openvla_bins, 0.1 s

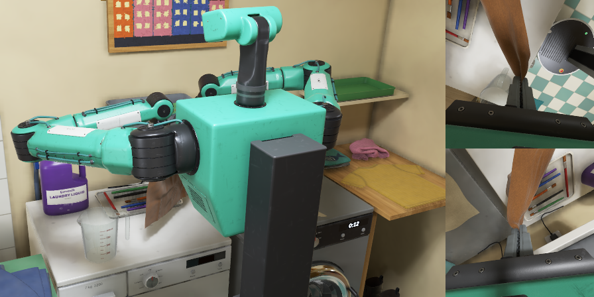R -108 -48 1936, -30 78 55, -94 -16 -28, 2. L -206 62 1681, -8 90 43, 67 37 -65, 2. Base. Camera 991, 5 -93 -38

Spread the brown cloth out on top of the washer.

124 129 126 132 123 126 12 134 131 124 127 122 126 3 128 128 128
